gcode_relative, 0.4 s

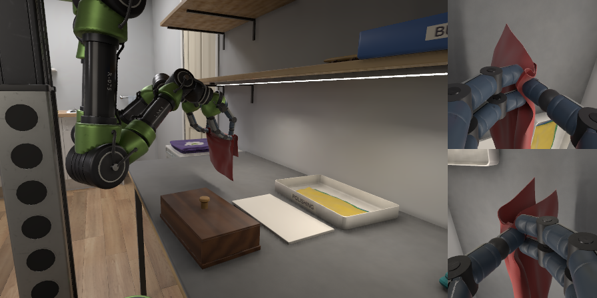R 443 -93 1007, 47 0 -88, -88 0 -47, 0, tips 0 -7 146, 12 3 146, -12 4 148. L 444 105 1006, 47 0 -88, 88 0 47, 0, tips 0 9 145, 12 -8 147, -12 -3 146. Base. Camera 6 -914 1147, 45 87 -20, 89 -45 1

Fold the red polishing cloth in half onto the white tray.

T1 G91 G1 X0.3 Y-2.1 Z-0.3 A0.0 B0.0 C0.0 S0.3
T2 G91 G1 X0.4 Y-2.2 Z0.0 A-0.3 B0.0 C0.0 S0.0
M100 (base) -0.1 6.6 0.0
